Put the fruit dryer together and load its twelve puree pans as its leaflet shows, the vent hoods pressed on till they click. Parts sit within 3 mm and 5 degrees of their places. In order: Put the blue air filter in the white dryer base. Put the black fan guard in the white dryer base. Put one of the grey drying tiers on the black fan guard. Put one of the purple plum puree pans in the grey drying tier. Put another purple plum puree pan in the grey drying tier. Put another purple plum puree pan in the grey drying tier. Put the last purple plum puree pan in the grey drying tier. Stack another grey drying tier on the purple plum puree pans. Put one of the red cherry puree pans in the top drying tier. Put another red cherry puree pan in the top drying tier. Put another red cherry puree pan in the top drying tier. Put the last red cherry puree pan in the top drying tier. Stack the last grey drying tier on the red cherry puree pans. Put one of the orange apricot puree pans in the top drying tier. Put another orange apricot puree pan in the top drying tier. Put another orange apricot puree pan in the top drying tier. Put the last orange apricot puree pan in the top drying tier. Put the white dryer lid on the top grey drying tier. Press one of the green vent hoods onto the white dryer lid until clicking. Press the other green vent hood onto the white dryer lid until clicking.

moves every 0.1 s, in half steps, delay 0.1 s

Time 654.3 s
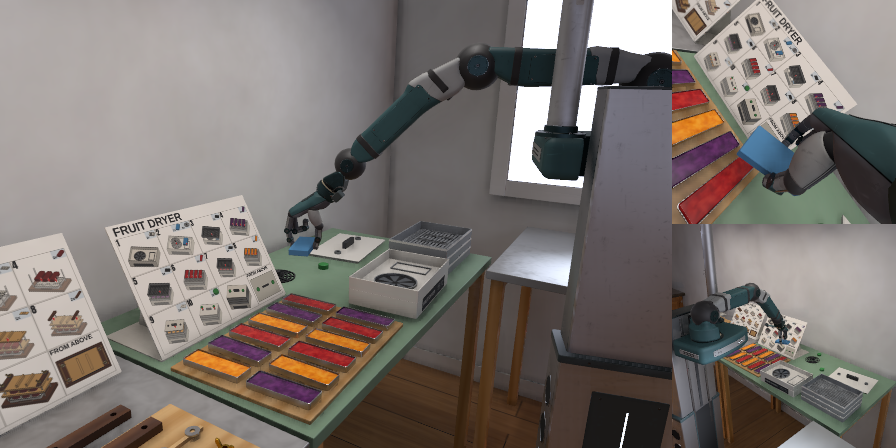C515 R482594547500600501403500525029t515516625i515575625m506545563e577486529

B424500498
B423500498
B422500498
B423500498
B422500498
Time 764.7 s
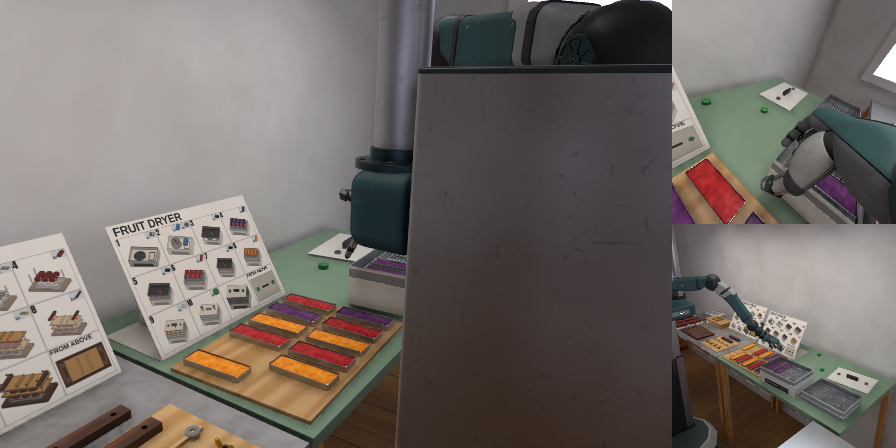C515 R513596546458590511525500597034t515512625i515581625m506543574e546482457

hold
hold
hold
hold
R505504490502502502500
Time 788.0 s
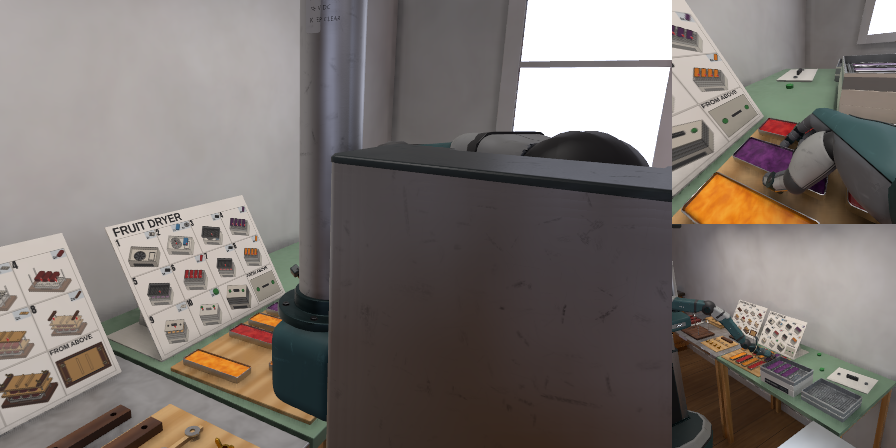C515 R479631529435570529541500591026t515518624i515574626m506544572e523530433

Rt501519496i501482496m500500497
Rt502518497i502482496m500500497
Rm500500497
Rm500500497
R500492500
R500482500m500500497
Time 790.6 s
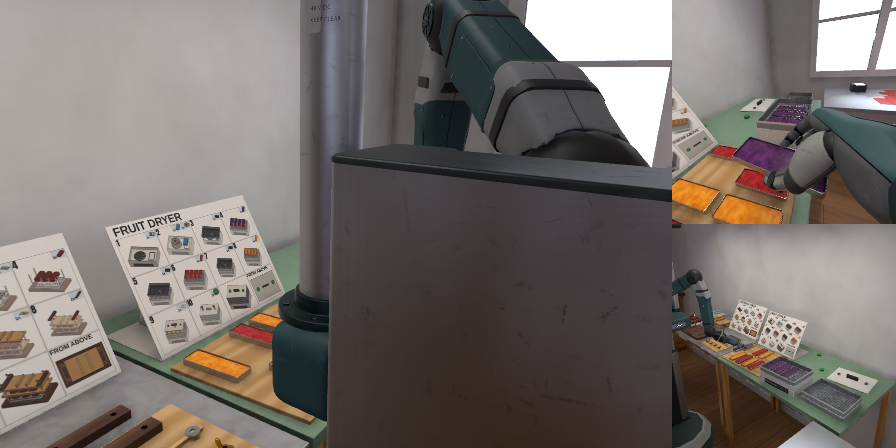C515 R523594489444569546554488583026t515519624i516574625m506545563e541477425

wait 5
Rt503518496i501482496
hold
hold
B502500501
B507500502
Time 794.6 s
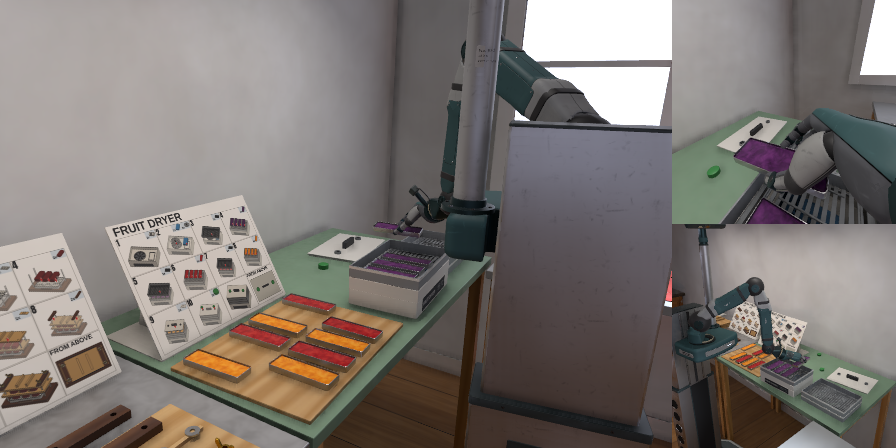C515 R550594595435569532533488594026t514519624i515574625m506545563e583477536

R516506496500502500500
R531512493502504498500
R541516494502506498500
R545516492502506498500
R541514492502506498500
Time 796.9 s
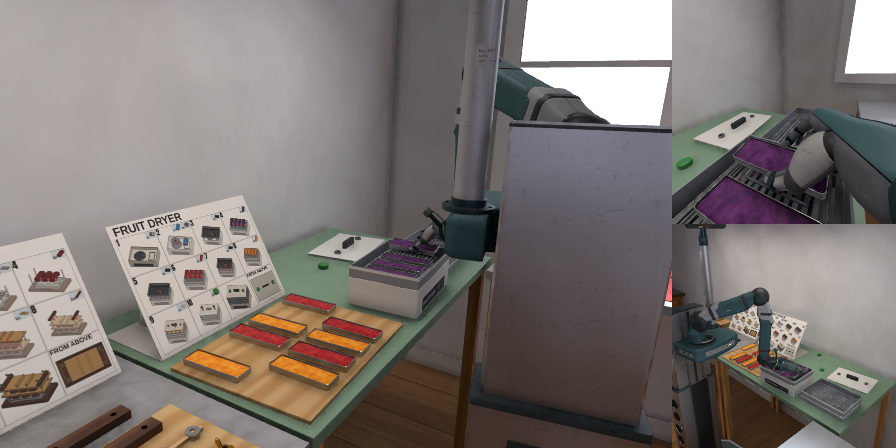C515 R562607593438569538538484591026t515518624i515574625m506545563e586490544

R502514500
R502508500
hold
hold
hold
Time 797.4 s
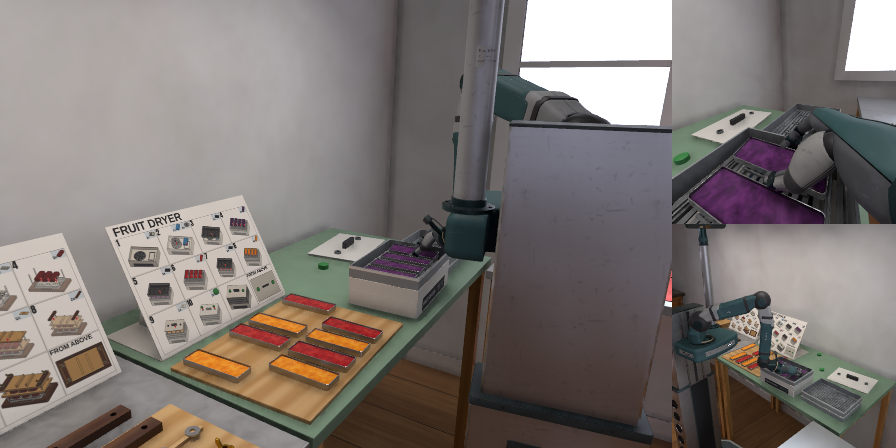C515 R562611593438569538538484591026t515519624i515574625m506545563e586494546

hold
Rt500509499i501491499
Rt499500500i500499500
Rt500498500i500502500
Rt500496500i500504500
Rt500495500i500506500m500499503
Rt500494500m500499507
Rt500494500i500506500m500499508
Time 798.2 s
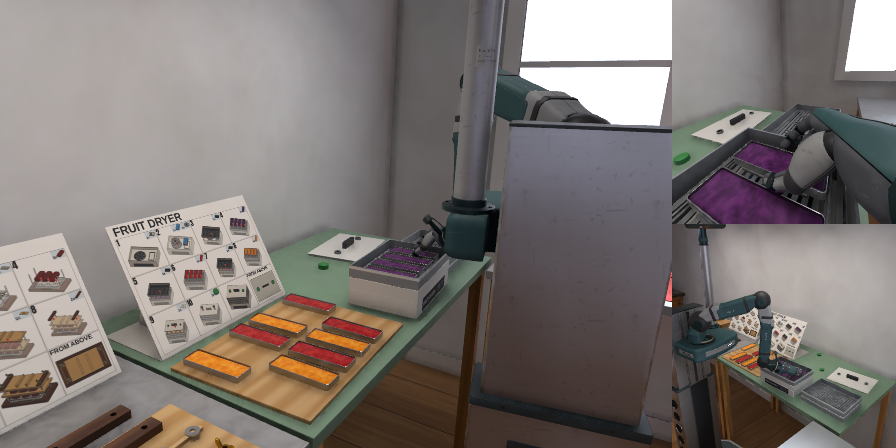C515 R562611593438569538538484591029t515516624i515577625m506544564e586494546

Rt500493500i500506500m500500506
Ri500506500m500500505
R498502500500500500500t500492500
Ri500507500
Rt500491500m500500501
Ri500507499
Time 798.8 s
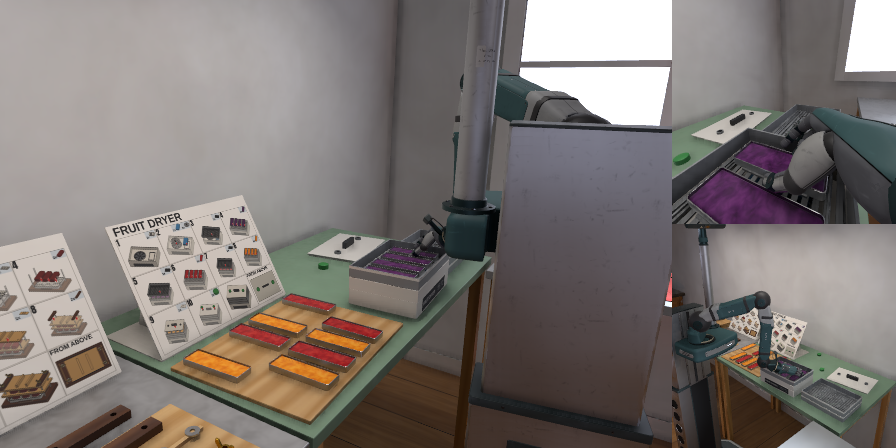C515 R562611593438569538538483591030t515516624i516579625m506543574e586494546

Rt500490499i500508499
R500502500t499489499i499508499
hold
R500498500t500487500i499508500
R500490500t500486500i499509500
R502476500
R502458498t500488500i499507500
R502446500t499490500
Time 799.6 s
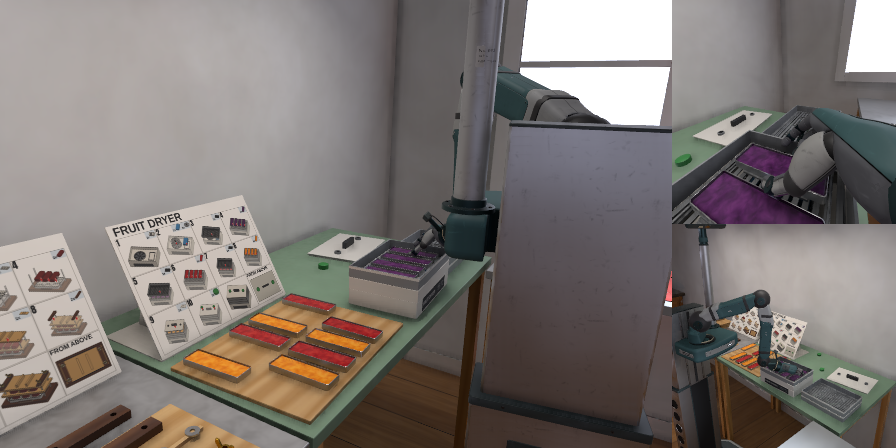C515 R562609593438569538538484591035t515513624i515581625m506543574e586491545

R500448500t500503501i500497501
R500458500t500509501i500494501
R500468500t500509500i500494500
R500482500t500506500
hold
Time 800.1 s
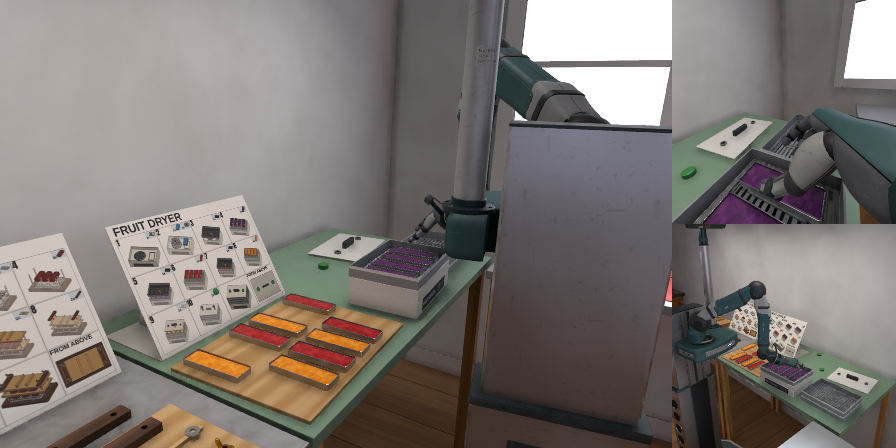C515 R562598593438569538538483591040t515509625i515583626m506543574e588480540

hold
hold
R500498500
hold
hold
hold
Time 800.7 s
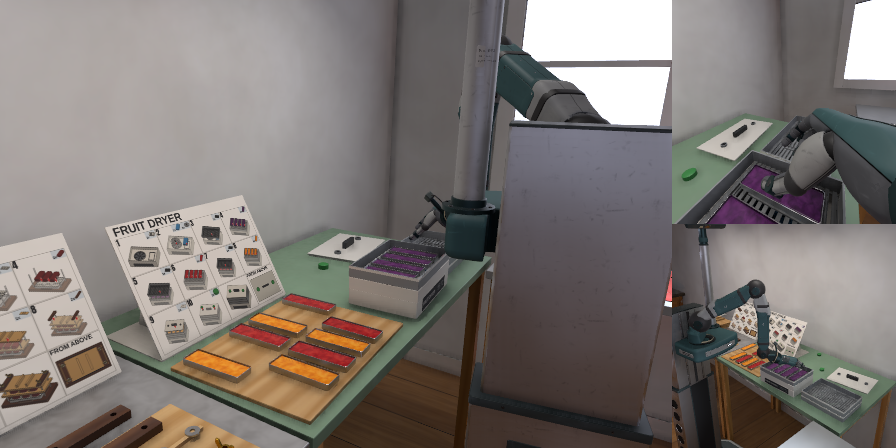C515 R562596593438569538538483591035t515512624i515581625m506543574e588479539

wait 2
Ri501501500m500500501
Rt500494501i502507501m499501512
Rt500485501i505513501m498511532
Rt500479499i507520499m499540546
Rt500482498i506514499m501559537
Ri504509499m502545518
Ri502505499m502525502
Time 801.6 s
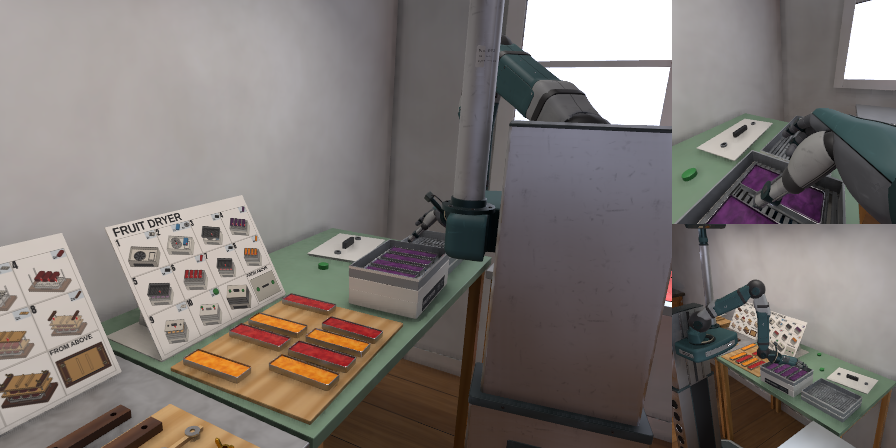C515 R562596593438569538538483591082t515492624i522601625m505578623e588479539

Rm501511499
hold
hold
Rt500502500i500499500m500498500
R503500506496502502500t500516501i500488501m500487500
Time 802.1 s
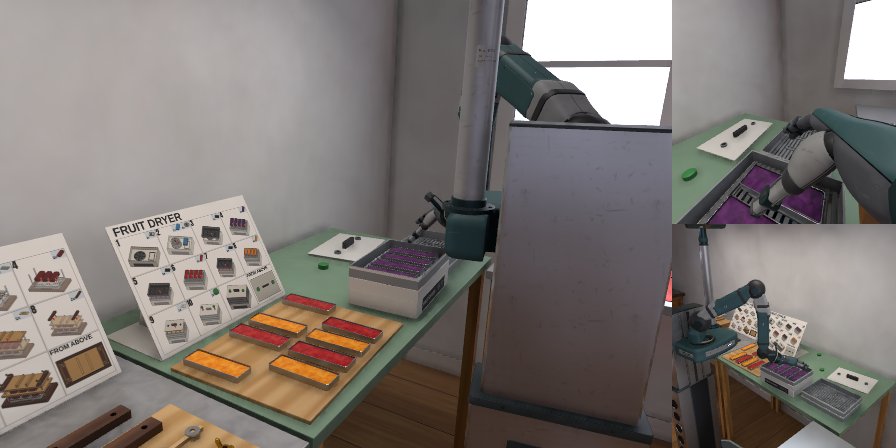C515 R562596593438569538538483591096t515488623i524606624m507606625e588479539

R509500513489506505500t500516501i500487501
R518498522481512510500t500514500i500487500m500488500
R525500531475518514500t500512500i500489500m500488500
R534500539466526517500t500514500i500488500m500488500
R542500548460532520500t500515500i500488500m500488500
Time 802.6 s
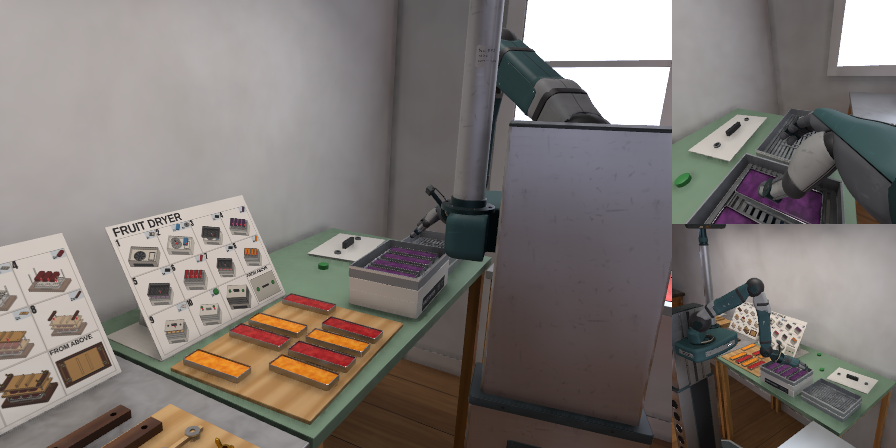C515 R565596597437569535546497589067t515507624i524588625m507589625e590476538

R547500551458536520500t500512500i500488500m500488500
R551500551458538520500t500509500i500488500m500488500
R554500549458540518500t500498500i500499500m500499500
R556500549460540518500t501503499i500498499m500498499
R558500548460542516500t500502500i500496500m500495500
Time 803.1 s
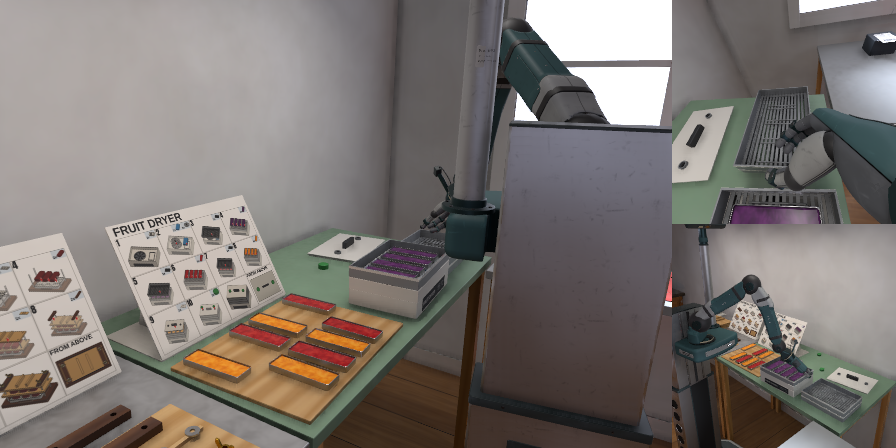C515 R575597609435569530568536564034t515523624i524571626m507572625e597472537

R558500546460544514500i500495500m500496500
R560500546460544514500t500502500m500496500
R560504544463546513500t500504499i500498499
R562512542463546511500t501511498i500495499m499495499
R562522540463546509500t500502500i500499500m500499500
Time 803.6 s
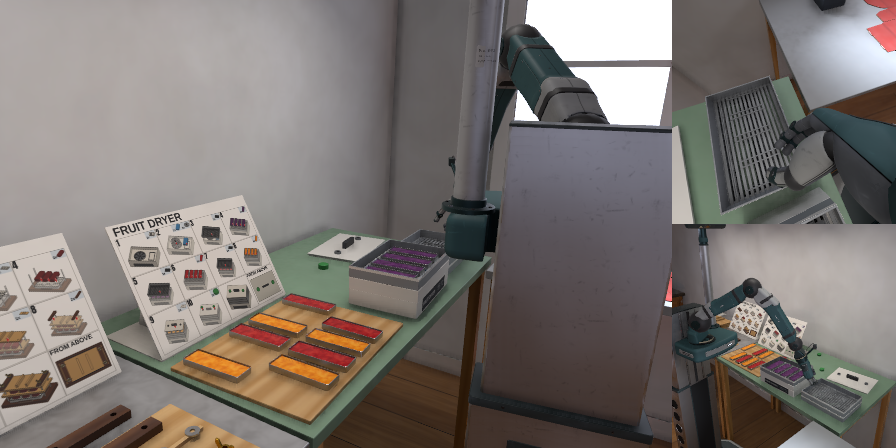C515 R589597621438572531578560518027t515526624i524568625m507569625e603475540

R559534536465544507500t500506499i500496500m500497499
R553546533469540505500t499494501i500502501m500502501
R544546528474532504500
R534542521480526502500m500502501
R525530514486520501500
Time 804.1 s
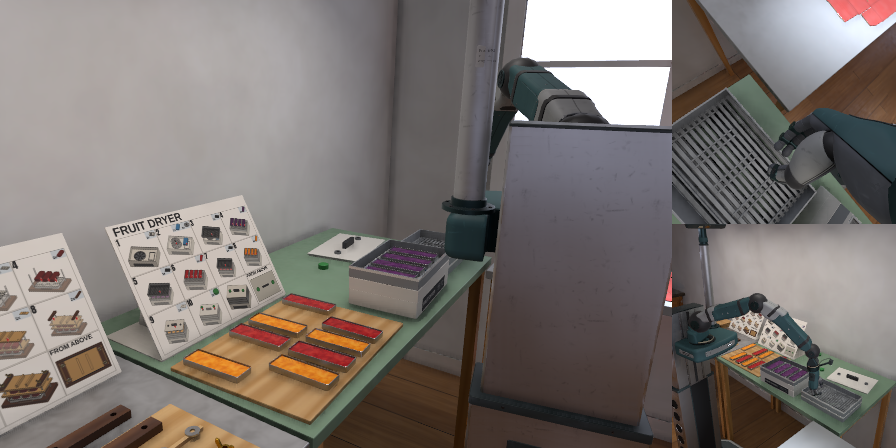C515 R602605630445577532573563475021t515530623i524565625m506567625e609493549

R517520508492514501500
R510510503496506500500
hold
R500500500500500500500
hold
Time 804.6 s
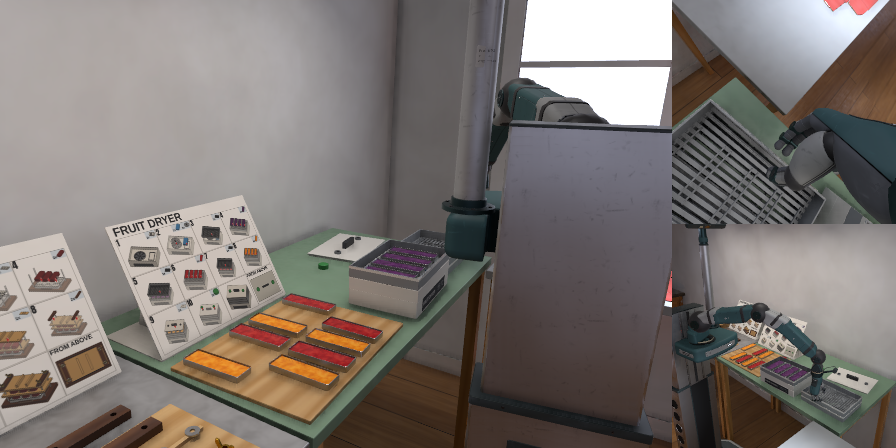C515 R607611633448580531569560459026t515526624i524567626m506568625e611502552

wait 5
R500512500
R500524500
R498538500
R498542502
R500540500
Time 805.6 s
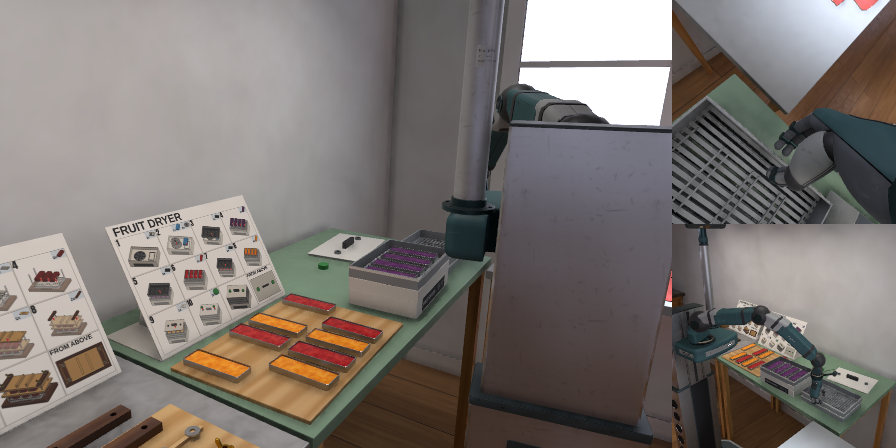C515 R606616633448580531569560459026t515526624i524567626m506568625e611505552

R500532500
R502524500
R500516500
R500508500
hold
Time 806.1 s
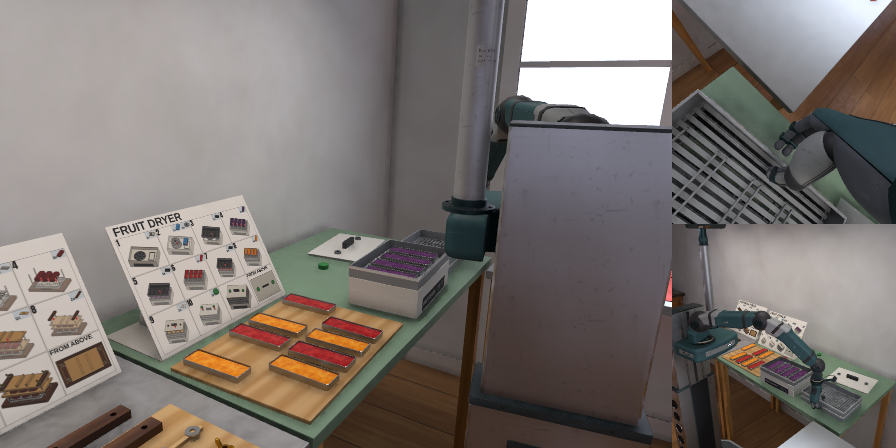C515 R606623633448580531569560459026t515526624i524567626m506568625e611512553

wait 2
Rt500504500i500494500m500495500
hold
Rt500504501i500494500m500495500
Rt500504501i500494500m500495500
Rt500504500i500494500m500495500
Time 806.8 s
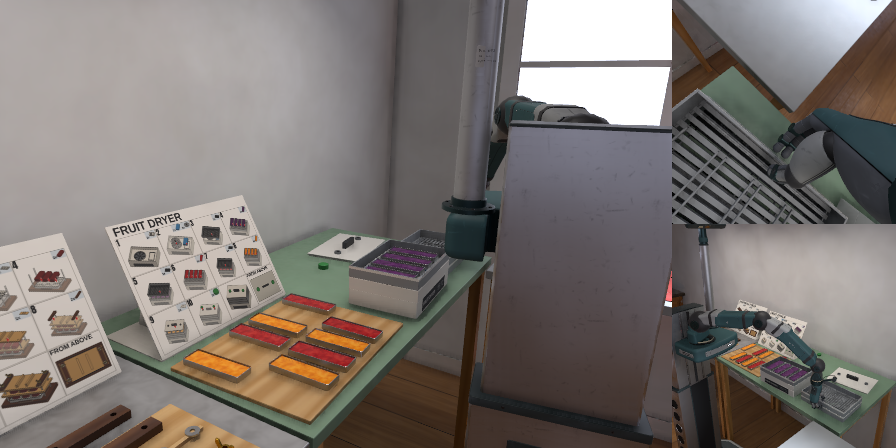C515 R606623633448580531569560459018t515529624i524561626m506563625e611512553

Rt500506500i500494500m500495500
Rt500506500i500497500m500495500
Rt500503500i500499499m500495500
Rt500503499i500496499m500499500
Rt501508497i499494498m500497498
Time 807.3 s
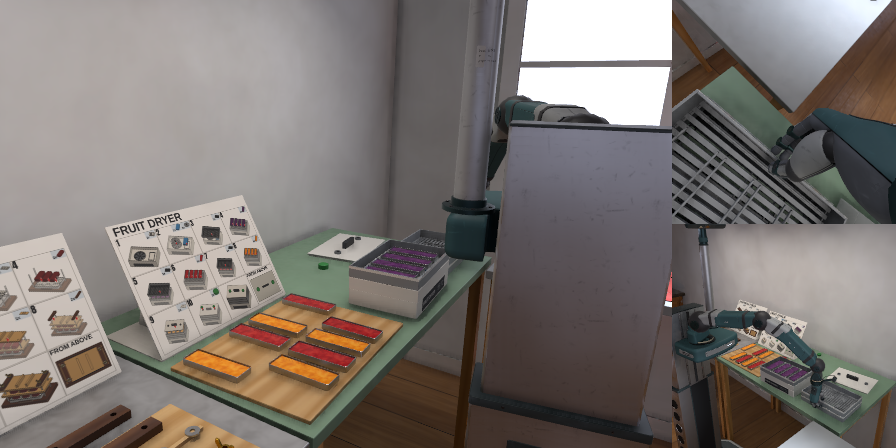C515 R606623633448580531569560459008t515533625i524556626m507557626e611512553

Rt501513496i499492498m499495497
Rt502516495i498492497m499493496
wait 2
R500490500
R500478500t501515495
R500460500
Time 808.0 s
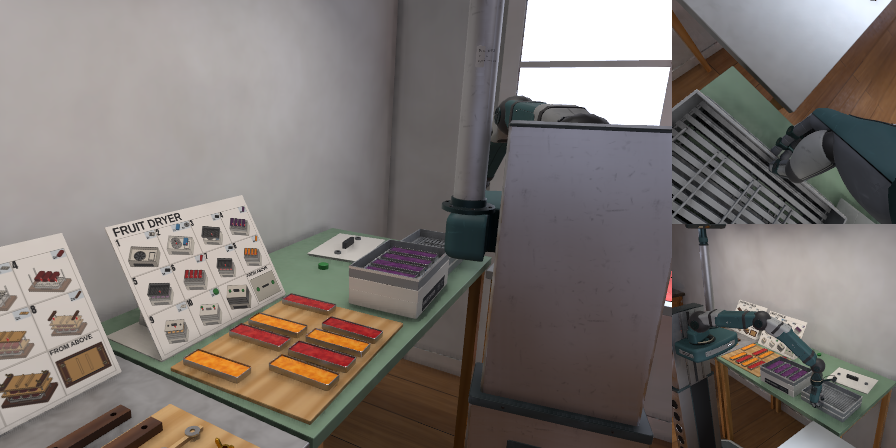C515 R606623633448580530569560459006t515535625i524555626m506556625e611512553

R500444498
R502424498
R502410500
R498396498
R489392491
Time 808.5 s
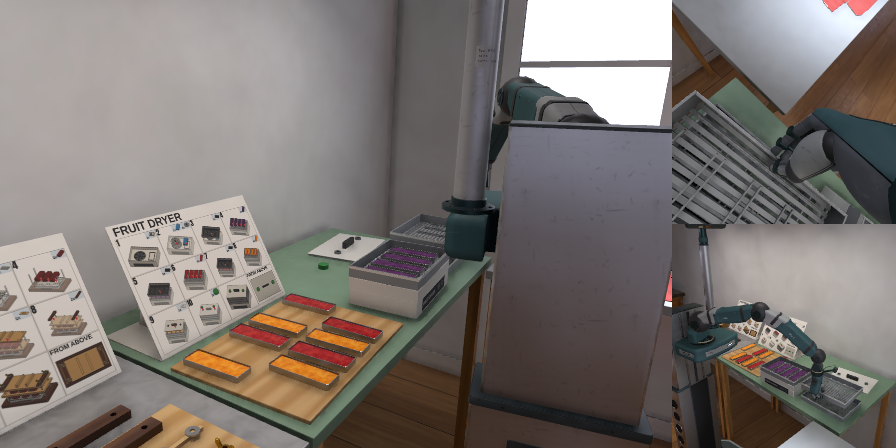C515 R606608633448580531569560459005t515536624i524555626m506557625e611499551

R465410469500498500500
R439438446500496500500
R420468428500494500500
R417486420500492500500
R420498412500492500500
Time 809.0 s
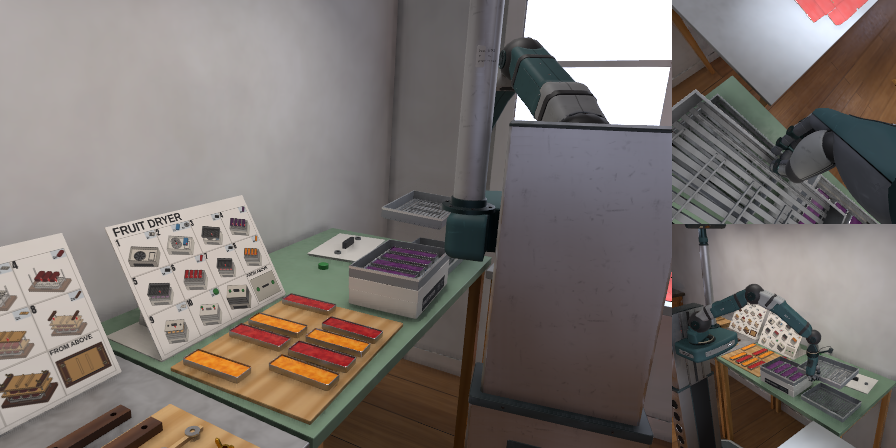C515 R596588623448580530569560461004t515536624i524555626m506556625e605479542

R424498408500494500500
R429498405500494500500
R433498401498492500500
R437500398498492500500
R444500396500492500500
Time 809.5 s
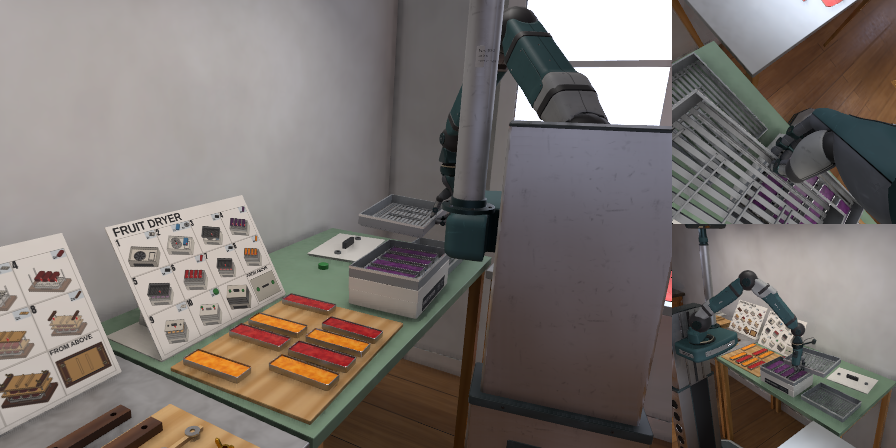C515 R577588599446580527572560465004t515536624i524555626m506556625e596466532

R450500395500494500500
R454500393500494500500
R461508398500492500500
R471516405500492500500
R478524418500494500500
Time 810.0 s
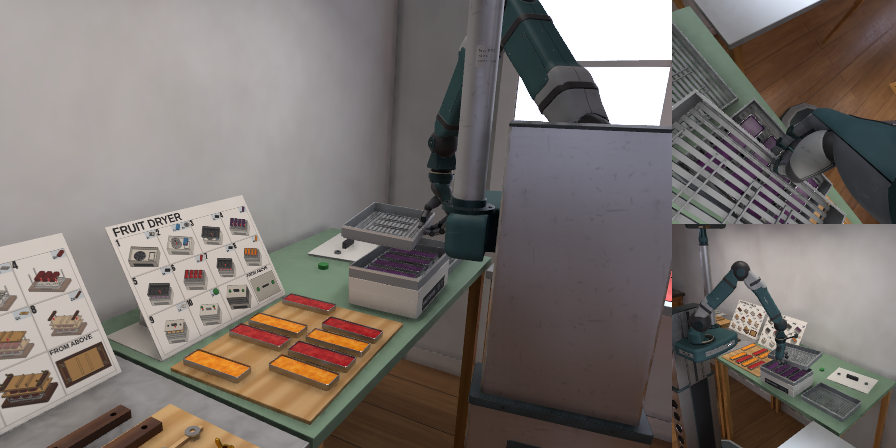C515 R564589572445580523574560469004t515536624i524555626m506556625e589456520

R485526430500496500500
R489526445500496500500
R494522455
R497516468500498500500
R498510478500498500500
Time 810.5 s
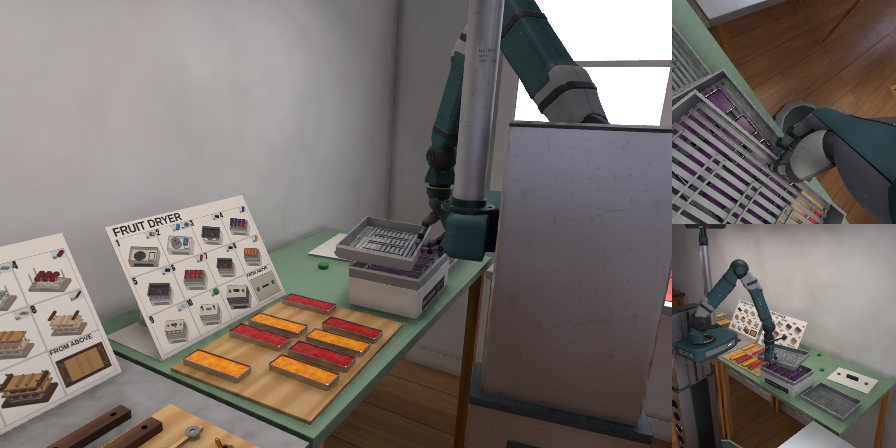C515 R560596555444580521575560472004t515536624i524555626m506556625e584456517

R499504488
hold
hold
hold
hold
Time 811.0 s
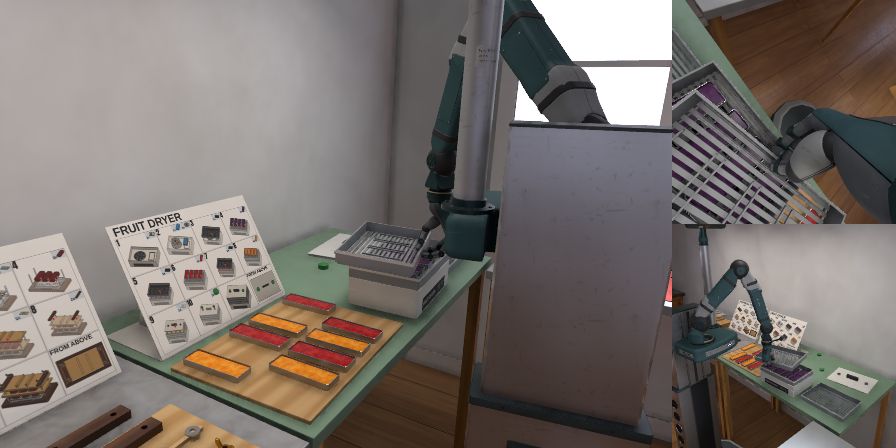C515 R560597552444580520575560472004t515536624i524555626m506556625e583456517

hold
hold
hold
R500498500502500502500
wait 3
R506500505500502500500
R511502509498504500500
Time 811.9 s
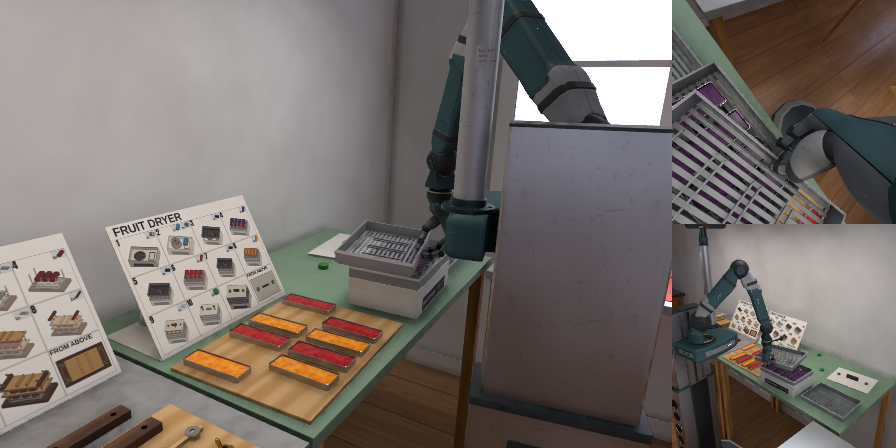C515 R560597552444580521575560473004t515536624i524555626m506556625e583456517

R521504516496508500500
R526504521496512500500t502513496i498491497
R530504523496512500500
R528504521498512500500
R526502519498510500500
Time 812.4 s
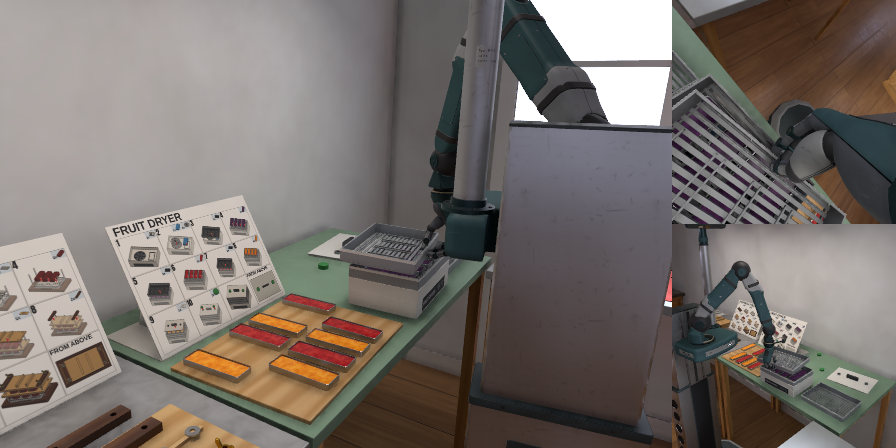C515 R565598556446582522574558465004t515536624i524555626m506556625e585458520

R523502516498510500500
R521502512498508500500
R517502510498506500500
R513500507
R510500505500504500500
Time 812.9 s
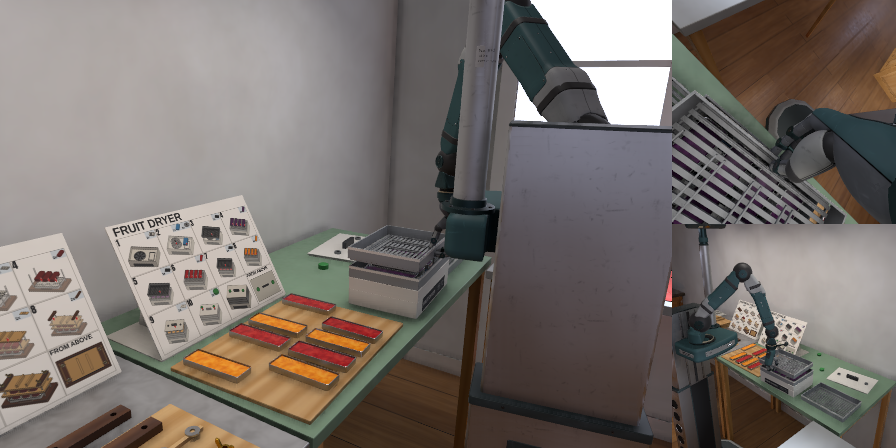C515 R570599560449583524572556458004t515536624i524554626m506556625e588459523

hold
hold
hold
hold
hold
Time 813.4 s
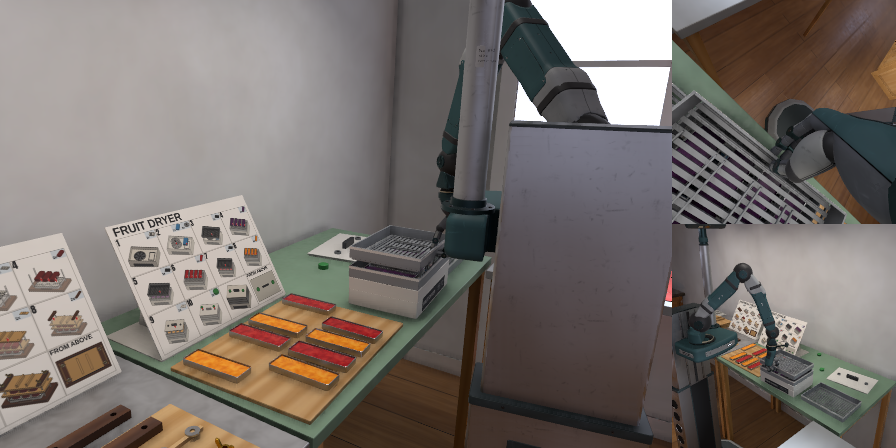C515 R571600561450583524571556457004t515536624i524554626m506556625e588459523

hold
hold
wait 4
R504498502
hold
hold
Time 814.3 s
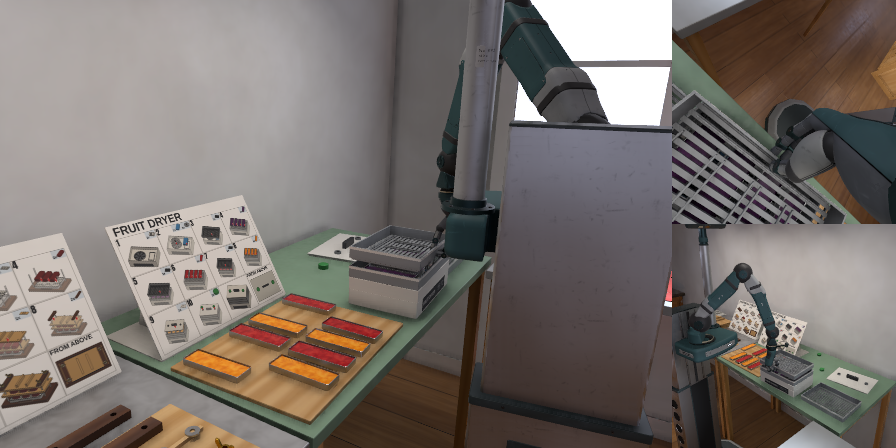C515 R571600561450583524571556457004t515536624i524554626m506556625e589459523

hold
R502504498502500502500
R502510496
R500514498502500502500
R500514500
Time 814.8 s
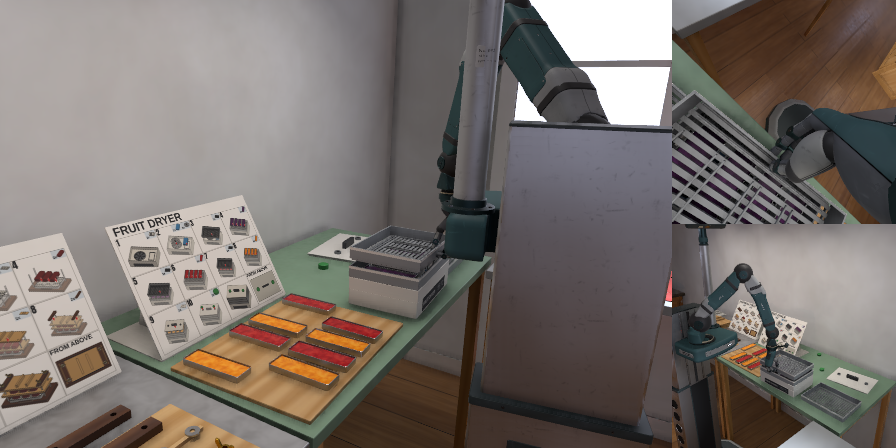C515 R572601561450583525571556457004t515536624i524554626m506556625e588460524

R500510500
R502508498
hold
R502500500
hold
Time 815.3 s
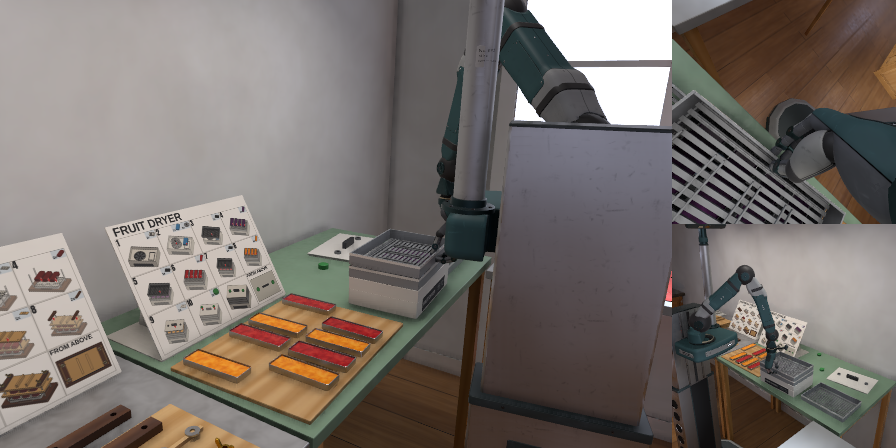C515 R571603561450583525571556457004t515536624i524554626m506556625e587462526

hold
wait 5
R502500500500500500500t501507498i499495498m500497499
Rt499500500i500499500m500499500
Rt500498500i500502500m500502500
Rt500496500i500504500m500505500
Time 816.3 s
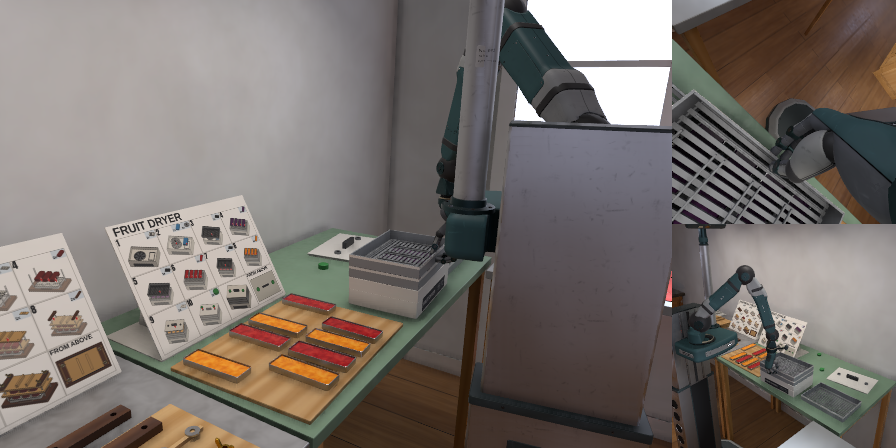C515 R571604561450583525571556457005t514535625i525555626m506556625e587462526

Rt501491500i500512500m500511500
Rt501489499i499515499m500510500
Rt501494499i499510499
Rt500498500
Rm500501500
